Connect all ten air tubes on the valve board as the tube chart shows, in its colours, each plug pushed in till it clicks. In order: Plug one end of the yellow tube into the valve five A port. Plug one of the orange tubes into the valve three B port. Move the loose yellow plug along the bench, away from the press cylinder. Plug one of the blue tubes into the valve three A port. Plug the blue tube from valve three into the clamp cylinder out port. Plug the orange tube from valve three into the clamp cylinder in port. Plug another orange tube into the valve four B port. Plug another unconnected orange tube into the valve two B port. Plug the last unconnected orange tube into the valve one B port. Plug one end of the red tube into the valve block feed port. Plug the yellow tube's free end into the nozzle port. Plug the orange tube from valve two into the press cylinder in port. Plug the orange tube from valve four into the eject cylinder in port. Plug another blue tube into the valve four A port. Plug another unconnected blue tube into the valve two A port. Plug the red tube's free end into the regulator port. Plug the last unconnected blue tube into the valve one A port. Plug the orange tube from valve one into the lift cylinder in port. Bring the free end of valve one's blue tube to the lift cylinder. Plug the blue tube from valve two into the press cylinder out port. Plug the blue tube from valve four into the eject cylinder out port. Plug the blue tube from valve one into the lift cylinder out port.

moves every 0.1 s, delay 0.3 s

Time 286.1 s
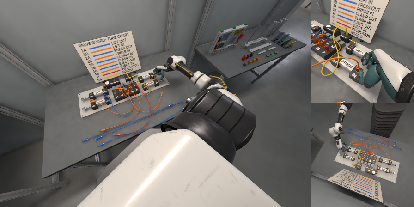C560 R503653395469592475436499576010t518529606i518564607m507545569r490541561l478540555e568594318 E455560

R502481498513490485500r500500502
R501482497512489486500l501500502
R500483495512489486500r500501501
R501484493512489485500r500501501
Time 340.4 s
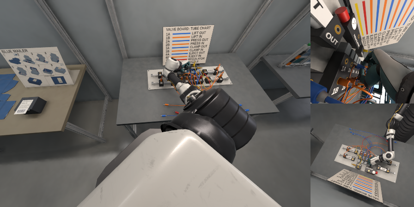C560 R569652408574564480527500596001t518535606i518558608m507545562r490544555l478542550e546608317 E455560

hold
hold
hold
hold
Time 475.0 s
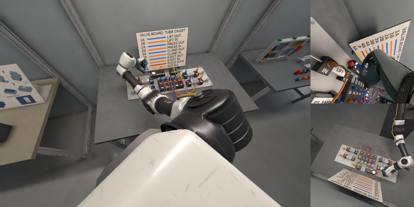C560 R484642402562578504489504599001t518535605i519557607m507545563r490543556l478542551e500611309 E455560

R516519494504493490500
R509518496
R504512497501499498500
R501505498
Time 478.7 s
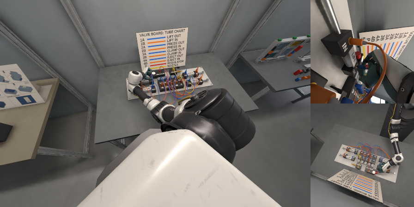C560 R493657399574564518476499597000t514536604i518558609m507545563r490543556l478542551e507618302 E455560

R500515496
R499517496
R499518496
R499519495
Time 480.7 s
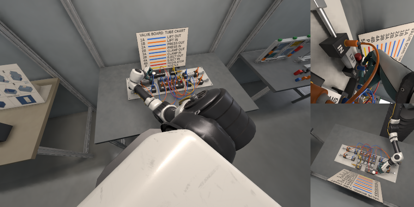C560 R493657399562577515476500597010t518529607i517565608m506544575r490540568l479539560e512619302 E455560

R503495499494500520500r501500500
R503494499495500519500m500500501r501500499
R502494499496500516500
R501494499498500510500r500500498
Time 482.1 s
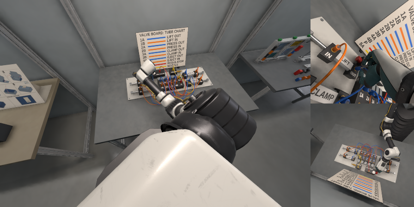C560 R492654399525597506476500597009t518529607i518565608m506543575r490540566l479539559e527619304 E455560

Rt500501500i500495500
Rt499497500i500495500
R500499499t500498500i500499500
R500501498t500504498i501496498m500500498r500500499l500500499
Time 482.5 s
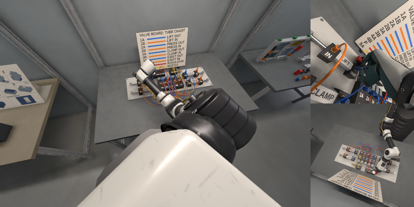C560 R492654399525597507476500597001t518534607i518558608m506543575r490540566l479539559e527619304 E455560

R500503498i501495497m500500497r500500498l500500498
R500504498i501496498r500500497
R500507498m500500498
R500509498499500500500
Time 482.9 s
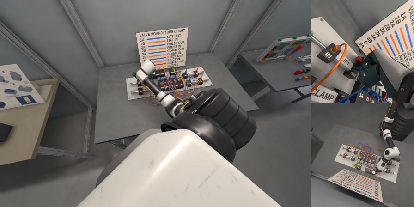C560 R492655399525597507476499597001t518534606i519556608m506543574r490540566l479539559e527619304 E455560

R499511498
R499513498
R499515497
R499516497
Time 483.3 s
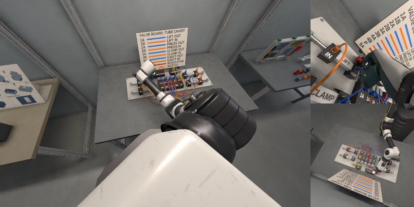C560 R491655400525597507476499597001t517535605i519557608m507544571r490540563l479539558e527619305 E455560

R499517497
hold
Rt501503501i501493497m500500499r500501499l500501499
hold
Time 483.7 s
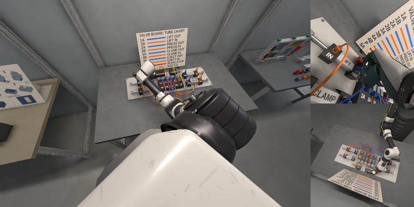C560 R491656400525597508476498597000t517536603i519558608m507544571r490540563l479539557e526619306 E455560

Rt501504501i501491497
R501513497
R501506498t502501502i501495498m500500501
R500498499t501497503i500501499m500500502r500500502l500500501
R500495499t501494503i499506500m500499503r500499503l501499503
R499494499t501493503i499507500m500499504
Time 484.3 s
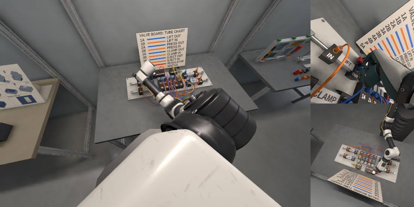C560 R490656400524597508476498597000t516536603i518558608m507544570r490541562l478540557e526619306 E455560

R498491498t500494503m500500502r500500502l500500501
R497485497t500496501l500500501
R496476497501500503500
R495468495502500506500t500499500
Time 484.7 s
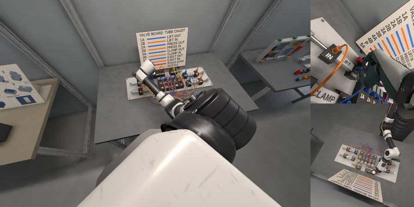C560 R491655399525597506476500597008t518530606i518564608m507543574r490540565l479539559e526619304 E455560

R495462487504499510500t500501500
R497461475506499513500t500502500
R499471462507498516500
R502482453507498517500
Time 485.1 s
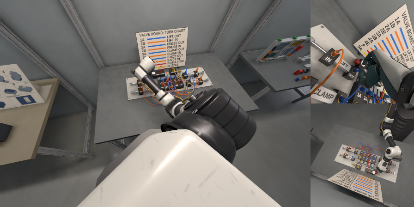C560 R489646398520598508476497597011t518527607i518565608m507543574r490541566l479539560e529619305 E455560

R503492449506498517500
R503495449506498518500
R502497450507498518500
R502497450507498518500
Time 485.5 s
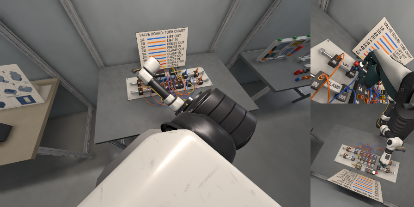C560 R488636384500598518476483595010t518529607i518565608m507543574r490541566l479539560e547621295 E455560

R502497448507498518500
R502497447506498517500
R502498449505498515500
R502498454504498512500
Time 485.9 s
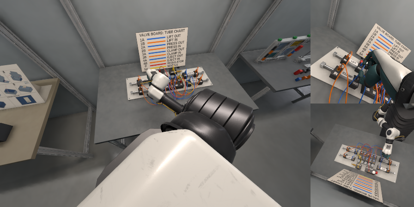C560 R488634365476593527479468593010t518529607i518565608m507543574r490541566l479539560e564619276 E455560

R501498464503498508500
R500499474502499504500
R498499487
hold
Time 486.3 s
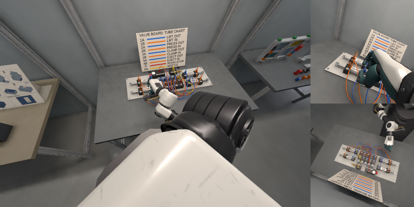C560 R489633347459585532484458589010t518529607i518565608m507543574r490541566l479539560e570616254 E455560

hold
hold
hold
R498499499
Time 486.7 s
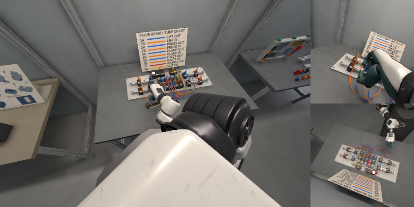C560 R489633342457584533485457589010t518529607i518565608m507543574r490541566l479539560e569616249 E455560

hold
hold
hold
hold
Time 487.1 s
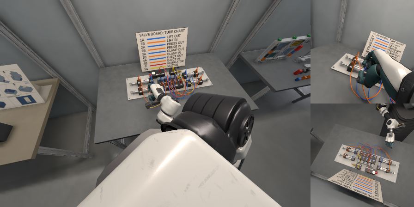C560 R489633342457584533484457589010t518529607i518565608m507543574r490541566l479539560e568616248 E455560

hold
hold
hold
hold
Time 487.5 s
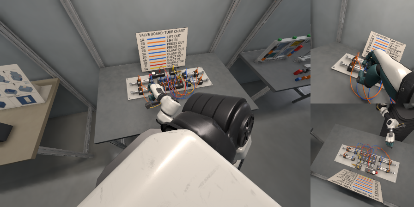C560 R489633342457584533484457589010t518529607i518565608m507543574r490541566l479539560e568616248 E455560

hold
hold
hold
hold
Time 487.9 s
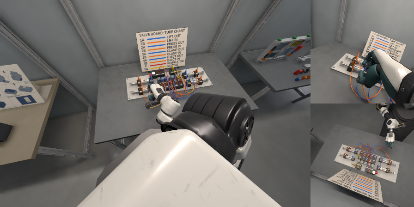C560 R489633342457584533484457589010t518529607i518565608m507543574r490541566l479539560e568616248 E455560

done
